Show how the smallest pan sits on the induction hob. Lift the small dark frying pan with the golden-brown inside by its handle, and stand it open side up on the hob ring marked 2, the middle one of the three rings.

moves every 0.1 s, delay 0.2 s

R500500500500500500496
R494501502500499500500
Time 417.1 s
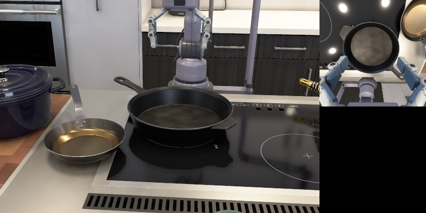C524 R511559469500600501400500507106

R484503505501497500492
R473505509501496500500
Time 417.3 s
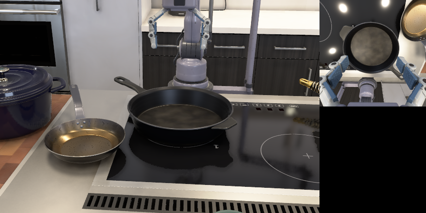C524 R511559469500600501400500507102

R465506511501495500494
R459507513501494500500
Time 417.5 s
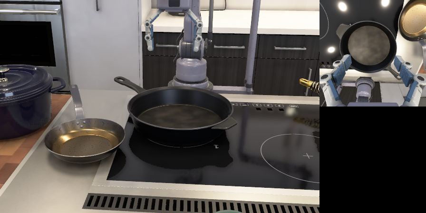C524 R506560471500600501400500504096

R454507514501494501494
R452508515501494501500
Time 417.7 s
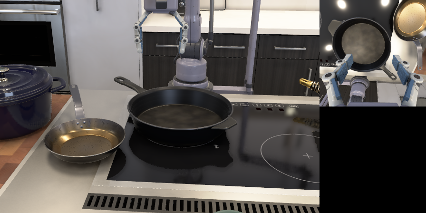C524 R498561474500600502400500500090

R452508516501494501494
R452509516502494501500
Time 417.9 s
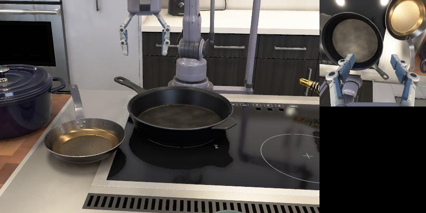C524 R488563477500600502400500496084

R452510515502494501494
R452512515501493501500
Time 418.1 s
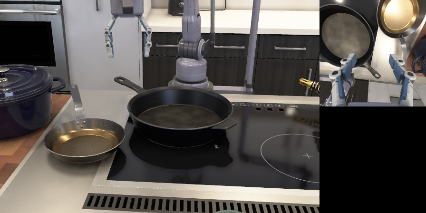C524 R477565480500600503400500491077

R453514515501493501500
R455517514502494501500
